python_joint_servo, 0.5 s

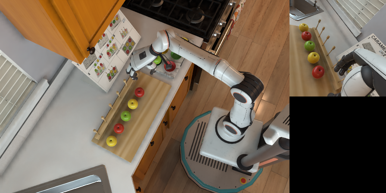R joints 20 3 98 14 70 -83, 599 -72 140, -1 1 -100, 85 52 0, 67, tips 21 22 176, 34 111 178, 9 111 178, -14 57 94, -30 55 84. Torso joints 408. Base. Camera 274 475 1460, 19 -30 -93, -93 -35 -8
arm.servo_j([0.353, 0.044, 1.707, 0.245, 1.223, -1.447])
arm.gripper.move(0.067)
arm.move_thumb(0.021, 0.022, 0.176)
arm.move_index(0.034, 0.111, 0.178)
arm.move_middle(0.009, 0.111, 0.178)
arm.move_ring(-0.014, 0.057, 0.094)
arm.move_little(-0.030, 0.055, 0.084)
torso.move(0.408)
base.move(0.000, 0.000, 0.000)

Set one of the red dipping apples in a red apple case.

arm.servo_j([0.195, 0.011, 1.834, 0.290, 1.005, -1.251])
arm.move_index(0.034, 0.110, 0.178)
arm.move_little(-0.030, 0.056, 0.084)
